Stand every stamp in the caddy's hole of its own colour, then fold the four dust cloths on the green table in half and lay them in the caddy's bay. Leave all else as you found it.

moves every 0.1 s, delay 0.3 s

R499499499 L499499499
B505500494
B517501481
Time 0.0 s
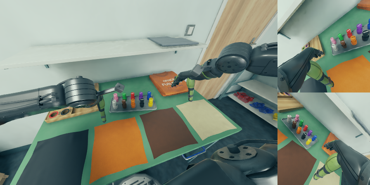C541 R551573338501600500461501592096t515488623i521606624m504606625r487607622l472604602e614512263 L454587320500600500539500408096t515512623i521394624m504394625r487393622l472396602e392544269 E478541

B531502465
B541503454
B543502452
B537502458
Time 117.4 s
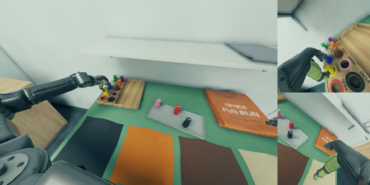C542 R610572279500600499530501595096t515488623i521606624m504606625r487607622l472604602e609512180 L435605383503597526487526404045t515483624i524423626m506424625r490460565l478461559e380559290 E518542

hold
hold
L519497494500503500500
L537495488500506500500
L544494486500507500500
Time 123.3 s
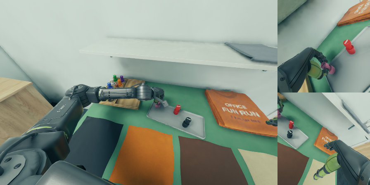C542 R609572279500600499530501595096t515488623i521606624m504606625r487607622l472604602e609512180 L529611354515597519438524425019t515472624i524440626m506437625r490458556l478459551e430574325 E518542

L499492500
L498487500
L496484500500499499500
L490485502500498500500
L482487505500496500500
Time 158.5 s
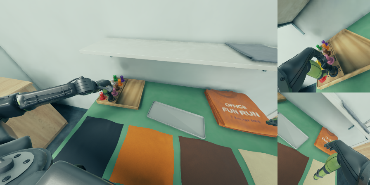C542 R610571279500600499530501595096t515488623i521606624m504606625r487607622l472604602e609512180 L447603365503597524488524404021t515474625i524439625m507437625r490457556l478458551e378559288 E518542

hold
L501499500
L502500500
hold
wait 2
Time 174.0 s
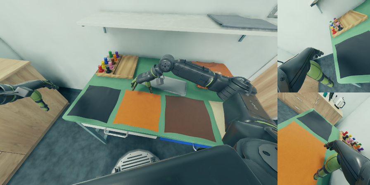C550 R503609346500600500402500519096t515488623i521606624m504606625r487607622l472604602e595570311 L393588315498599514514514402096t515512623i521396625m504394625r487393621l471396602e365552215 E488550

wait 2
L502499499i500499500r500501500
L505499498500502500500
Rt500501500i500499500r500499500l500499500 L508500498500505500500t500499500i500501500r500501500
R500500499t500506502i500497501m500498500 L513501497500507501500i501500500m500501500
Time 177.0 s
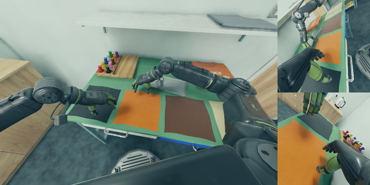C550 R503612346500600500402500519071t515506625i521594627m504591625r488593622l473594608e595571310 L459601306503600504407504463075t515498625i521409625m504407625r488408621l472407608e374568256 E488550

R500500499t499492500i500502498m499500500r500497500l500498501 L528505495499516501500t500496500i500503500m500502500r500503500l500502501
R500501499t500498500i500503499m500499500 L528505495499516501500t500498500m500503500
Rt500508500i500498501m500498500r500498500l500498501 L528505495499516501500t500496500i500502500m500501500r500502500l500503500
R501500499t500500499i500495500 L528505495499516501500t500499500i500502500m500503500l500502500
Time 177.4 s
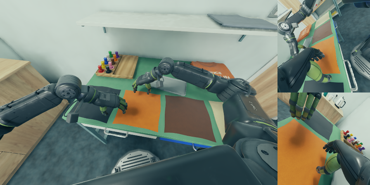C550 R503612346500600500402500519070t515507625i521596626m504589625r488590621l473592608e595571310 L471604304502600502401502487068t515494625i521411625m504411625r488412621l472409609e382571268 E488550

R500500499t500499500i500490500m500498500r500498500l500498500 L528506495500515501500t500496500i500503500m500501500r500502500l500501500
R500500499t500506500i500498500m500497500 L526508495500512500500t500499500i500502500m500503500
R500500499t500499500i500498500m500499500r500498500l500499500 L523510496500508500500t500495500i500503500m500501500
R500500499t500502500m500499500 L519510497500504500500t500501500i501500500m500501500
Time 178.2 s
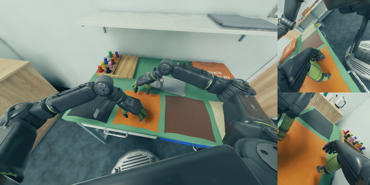C550 R503613345500600500402500519061t515511625i521588626m504585625r488586621l473588609e595571310 L491611301500600500402500519059t515489625i521416625m504415625r488415621l472412609e399576283 E488550

hold
hold
hold
hold
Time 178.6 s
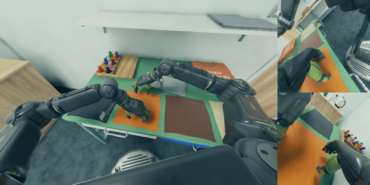C550 R503613345500600500402500519061t515509624i521585626m504585625r488586621l473587609e595572310 L495614301500600500402500519061t515491625i521415625m504415625r488415621l472412609e402577285 E488550

hold
R498499499 L499498498
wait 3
R500501499501500501500 L499501499
R500505498 L499505499
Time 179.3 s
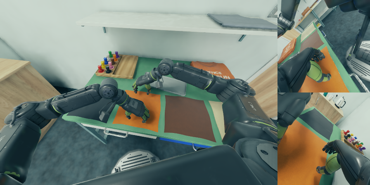C550 R503613345500600500402500519061t515509624i521585626m504585625r488586622l473587609e594572310 L494613301500600500402500519061t515491625i521415625m504415625r488415621l472412609e402577285 E488550

R500508498500500500500 L499508499
R501510499 L498509500
R501510499 L498509500
R501509498 L498508500
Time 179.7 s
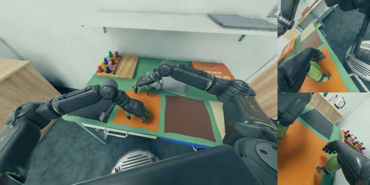C550 R503616345499600500402499519061t515509624i521585626m504585625r488586622l473587609e595573309 L494615301500600500402500519061t515491625i521415625m504415625r488415621l472412609e401578284 E488550

R500506499 L499506499
R499504499 L500503499
R499503499 L500502499
R500503499 L499502499
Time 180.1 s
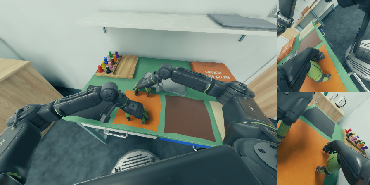C550 R503620345500600500402500519061t515509624i521585626m504585625r488586622l473587609e595574309 L494619301500600500402500519061t515491625i521415625m504415625r488415621l472412609e401580283 E488550

R500502499 L499502499
R500502499 L500502499
R499503499 L500503499
L500503499
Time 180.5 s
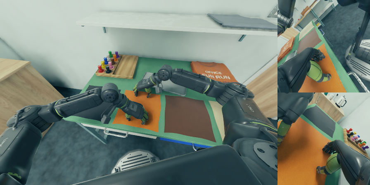C550 R503622345500600500402500519061t515509624i521585626m504585625r488586622l473587609e595575308 L494620301500600500402500519061t515491625i521415625m504415625r488415621l472412609e401581283 E488550

L499503499
Rt501501500
Li500499500
hold
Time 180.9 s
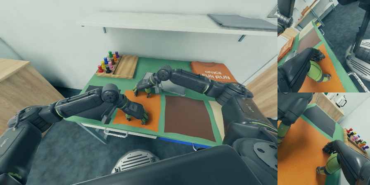C550 R503622345500600500402500519062t515508624i521585626m504585625r488586622l473587609e595575309 L494621302500600500402500519061t515491624i521416625m504415625r488415621l472412609e401581283 E488550

Lm499500500
Rt501502500
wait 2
R500502499500500500500 L499502500500500501500m500500501
R500503499500500499500 Li500498501
hold
Rt500506500i500499500m500499500r500494500l500495500 Lt500495500i500502500m500501500r500506500l500507500
Rt501515500i500494500m500497500 Lt501486499i500507499m500504499
Rt501523497i500490499m500494499l500496500 Lt501476497i500513499m500507499
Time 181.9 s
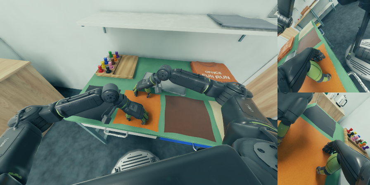C550 R503622346501600501402501519062t515508624i521584626m504585625r488586622l473587609e594575309 L494621302500600500402500519061t515491625i521416626m504415626r488415621l472412609e401581283 E488550

Rt501523497i500489499m500494499r500498500l500498500 L499502499t501477496i500514498m500508499r500504500l500503500
R500502499t501522496i500488498m500492499r500495500l500495500 Lt501487498i500513499m500508500r500507500l500506500
Rt500508499i500490499m500493500r499492500l500492500 L498502499t500498500m500507500r500509500l500509500
R501502498t500500501i500494499l500495500 L498502499t500503501i500505500m500504500r500506500l500505500
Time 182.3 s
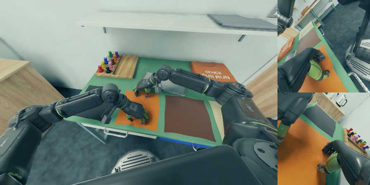C550 R503622346501600500402500519037t516527622i521578625m504579624r488580622l473582609e594575309 L494621302500600500402500519032t516470622i521424625m504422625r488421621l472420609e401581283 E488550

Rt500490503i500501501m500501501r500499500l500501500 Lt499509502i500499500m500499500r500499500l500499500
Rt499483503i500506501m500504501r500505500l500505500 Lt499515502i500494500m500494500r500493500l500493500
Rt499483502i500507501m500505501r500506500l500506500 Lt499515502i500493501m500494501r500492500l500492500
Rt499483502i500508501m500505501 Lt500512501i500492501m500495501
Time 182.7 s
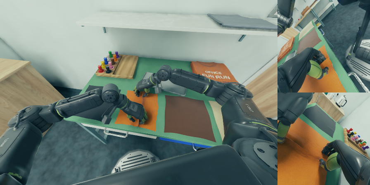C550 R503622345500600501402500519025t516532622i521571624m504574624r487573622l473576609e594575309 L494621301500600500402500519027t516470623i521429625m504427625r488429621l472427609e401581283 E488550

Rt499484501m500504501 Lt500510501i500492501
R501503499t500486500i500504500 Lt500508501i500492501m500497501
Rt500488500m500502500 Lt500506500i500493501
Rt500491500
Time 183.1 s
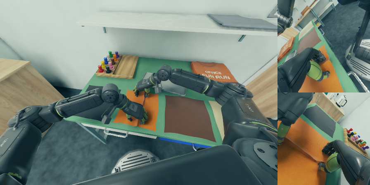C550 R503622345501600501402500519045t515519624i521579626m504578625r487579622l472581609e595575309 L494621302500600500402500519045t515483624i521424625m504422625r488421621l472419609e402581283 E488550

Ri500501500m500502500 Li500494500
Rt500506500i500497500m500499500r500496500l500495500 L500502499t501494500i500501500m500501500r500507500l500507500
Rt501523497i500489499m500495499 Lt501483498i500508499m500504499
Rt503537491i499482497m500491498 Lt502473495i500513498m500507498
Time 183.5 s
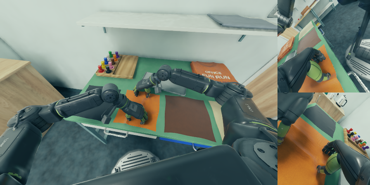C550 R503622346501600501402501519054t515511624i521581625m504579625r487579622l472581609e595575309 L494621302500600500402500519052t515488624i521422625m504421625r488421621l472419609e402581283 E488550

R501503499t503538489i499480496m500489498r500497500l500497500 Lt502474493i500515497m500508498r500503500l500503500
Rt502520493i500485497m500490499r500493500l500493500 Lt501486496i500512498m500507499r500505500l500505500
Rt500501501i500494499m500493500r500491500l500491500 L498502499t499518504i500492502m500497502r500497500l500497500
R500499499500500500500t499492505i500498501m500496501r500491500l500492500 L500499499500500500500i500486503m500495502
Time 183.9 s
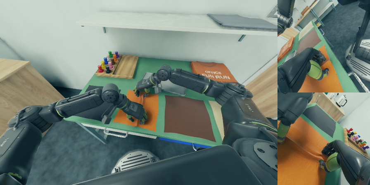C550 R503622345501600500402500519008t517544617i520565623m504570623r487575622l472576609e594575309 L494621301500600500402500519018t516463620i521433624m504428624r488428621l472426609e401581283 E488550

Rm500497501r500494500l500494500 Li500484503m500494502
Rt499498502i500497500m500496500r500495500l500495500 Li501487502m500496501
Rt500502500i500497500m500496500r500496500l500496500 L500501499i501490501
Rt500504499i500497500r500497500 Li501490500
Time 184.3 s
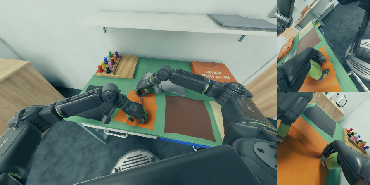C550 R503622346500600500402500519005t517542620i520561623m504564624r487564622l472566609e595575309 L494621301500600500402500519037t515479624i521428625m504426625r488425621l472423609e402581283 E488550

Ri500497500m500497500r500497500l500497500
R500500499t500499501i500499500m500498500r500497500 Li500494500m500501500
Rt499496502i500500501m500499501l500498500
Rt499494502i500501501m500500501r500498500l500498500 Li500498501
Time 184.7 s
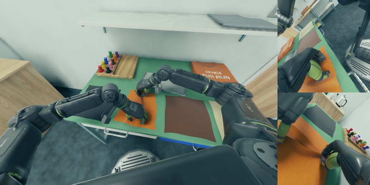C550 R503622345500600500402500519002t516543620i520559624m504560624r487560622l472561609e595575309 L494621302500600500402500519043t515481624i521421625m504424626r488425621l472423609e402581283 E488550

Li500499501
Rt500497501r500498500l501498500 Li500500501m500501500
Rt500498501 Li500501500
Rt500498501
Rt500497501i501502500 Li500501499
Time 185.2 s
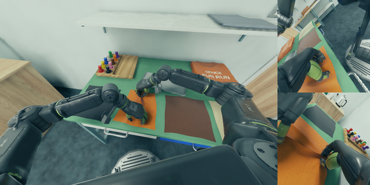C550 R503622346500600500402500519007t515537623i520559624m504560625r487556622l472558609e594575309 L494621302500600500402500519043t515481624i521422626m504425626r488425621l472423609e402581283 E488550

Li500502500
Ri500502501 Li500501500r500502500l501501500
L499497499t500494499i500504499m500502499r500505500l501505500
L499494499t500491499i500506499m500503499r500504500l500504500
Rt500497501 L499491499t500497500i500501500m500499500r500498501l500498501
L498490499t500511501i500492501m500490501r500489501l500488501
L497492500t500519501i500486501m500485501r500484500l501487500
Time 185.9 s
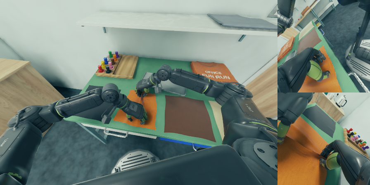C550 R503622346500600500402500519008t515536623i521559625m504560625r487555622l473557609e594575309 L494620301500600500402500519038t515478624i521425625m504427625r488428621l473426609e401581283 E488550

L498495500t500516500i500489500r500487499
Ll500494498
L499499499
hold
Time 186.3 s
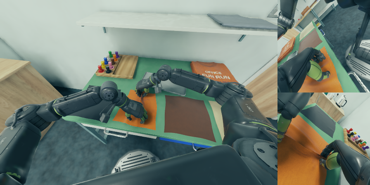C550 R503622345500600500402500519008t515536623i521559625m504560625r487555622l473557609e594575309 L493617302500600500402500519059t515489625i521415626m504415626r488416622l473414610e401579284 E488550

hold
hold
L499501499
L498505500
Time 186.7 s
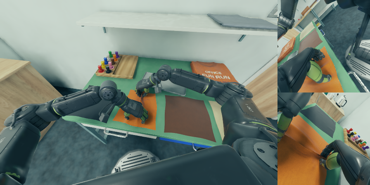C550 R503622345500600500402500519008t515536623i521559625m504559625r487555622l473557609e594575309 L493617302500600500402500519067t515494624i521412626m504412626r488411621l473412610e401579283 E488550

L497507501
L497507501
L498506500
L499505499
L500504499
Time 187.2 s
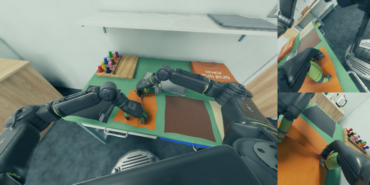C550 R503622345500600500402500519008t515536623i521559625m504560625r487555622l473557609e594575309 L492619302500600500402500519067t515494624i521412626m504412626r488411621l473412610e400580282 E488550

L500504500
L499503500500500500500m500499500
Li500499500
hold
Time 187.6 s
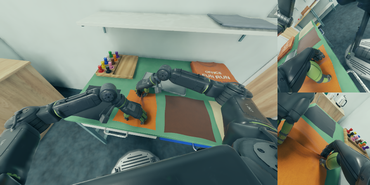C550 R503622346500600500402500519008t515536623i521559625m504560625r487555622l473557609e594575309 L492621302500600500402500519066t515494624i521413626m504413625r488411621l473412610e400581282 E488550

Lt499500501i500499500m500499500
hold
hold
Lm500499500
hold
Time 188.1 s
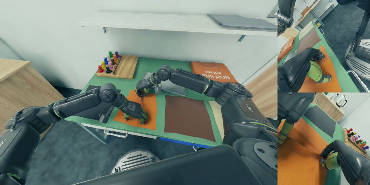C550 R503622346500600500402500519008t515536623i521559625m504560625r487555622l473557609e594575309 L492621302500600500402500519067t515494625i521412625m504412625r488411621l473412610e400581282 E488550

Lt499501500
Lm499499501
Li499499500
hold
Lt499501499m500498500
Lt500496500i500503500m500501500r500506500l499503500
Lt501480499i500511500m500506500l499504500
Lt502464495i500520499m500511499r500506500l500503499
Lt503460491i500521497m500513498r500504500l500500498
L500503499t503468490i500522496m500515498r500510500l500508498
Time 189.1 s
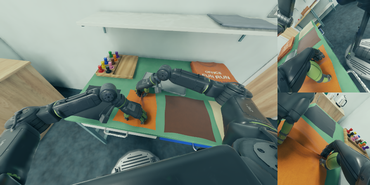C550 R503622346500600500402500519008t515536623i521559625m504560625r487555622l473557609e594575309 L492621302500600500402500519066t515494624i521413625m504413625r488415621l473416611e400581282 E488550

Lt498522504i501495501m500498501r500502500l499500499
Li501486502
R500499499 L500499499500500500500i501481503m500491502
R500499499 Lt499514501i500484501m500495501
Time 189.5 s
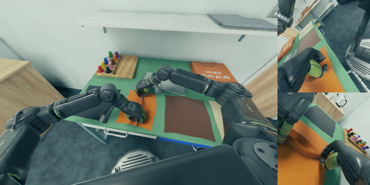C550 R503622346500600500402500519008t515536623i521559625m504560625r487555622l473557609e594575309 L492621302501600500402501519006t518453617i521435623m504429623r488423621l473422609e400582282 E488550

L500501499t500510500m500499500
Rl500499500 Lt500507500m500501500
Lt500506500
Li501500500
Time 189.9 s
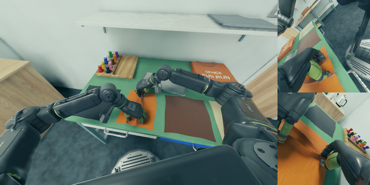C550 R503622345500600500402500519009t515535624i521560625m504560625r487555622l473557609e594575309 L492621302501600500402501519050t515483624i521418626m504420626r488421621l472419609e400581282 E488550

Li500502500
Li500503500m500502500
Li500504500
Rt501508498i500496499m500497500 L499501499t501501501i500504500
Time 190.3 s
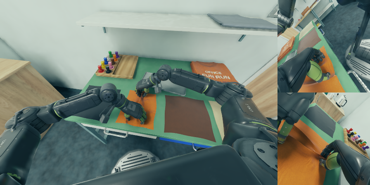C550 R503622345500600500402500519010t515535624i521560625m504560625r487555622l473557609e594575309 L492621302501600500402501519055t515487624i521415625m504420625r488421621l472419609e400581282 E488550

R499500499t502520492i500489496m500494498 L501501499i500504500
R499501499t504531485i499483493m500491496r500499500 L503501498t501500501i500504500
R499501499t504529485i499484493m500491496l500499500 L505501498i500503500
R500502499r500499500 L506501498t501497500i500503500m500499500
Ri500483493r500498500 L507501497t501495500i500501500
